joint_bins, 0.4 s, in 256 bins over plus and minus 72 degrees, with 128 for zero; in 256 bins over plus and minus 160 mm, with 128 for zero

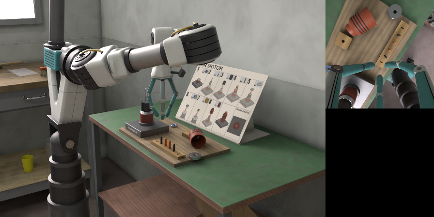R joints 126 60 -111 133 -75 85 70, 336 -180 959, 0 0 -100, -100 1 0, 28, tips 0 -20 200, 18 10 200, -18 10 200. Torso joints 286. Camera -433 -1378 1424, 52 80 -30, 84 -54 0

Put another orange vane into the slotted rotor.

121 140 121 132 114 125 121 41 128 128 128 128 128 128 128 128 128 130
